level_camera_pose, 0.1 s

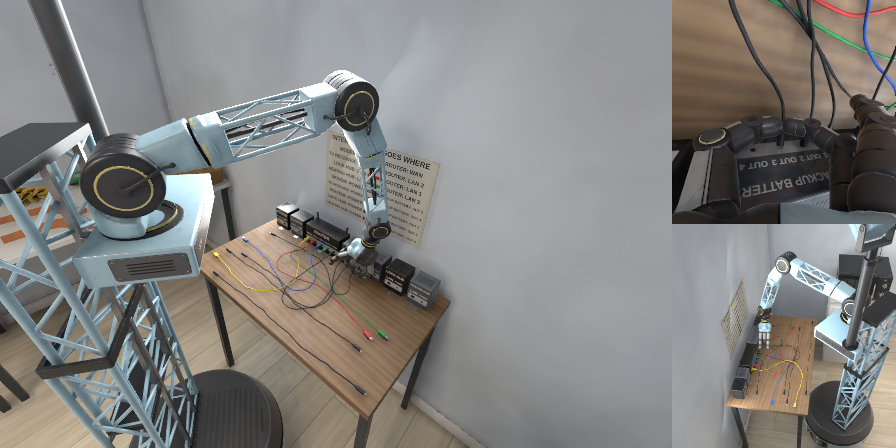R 113 846 933, -22 96 16, -79 -27 55, 0, tips 0 -13 159, 30 94 176, 0 8 161, -30 98 175. Base. Camera 881, 3 55 83, 100 -5 0
R528712483478596516421473555000t500500500i500500500m500500500r500500500 B500500500

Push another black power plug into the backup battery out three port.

R529711485482596522420473553000t500505497m500491495
